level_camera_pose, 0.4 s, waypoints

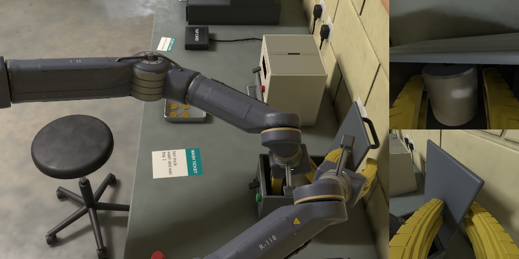R 359 766 640, 56 37 74, 81 -5 -59, 35. L 268 941 689, 32 95 -1, -95 33 2, 91. Camera 982, 0 72 70, 100 0 0
R590691410556537574581495441035 L567735422532595499405533502091

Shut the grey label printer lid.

R590691410556537574581495441034 L565721422532595499405532502091
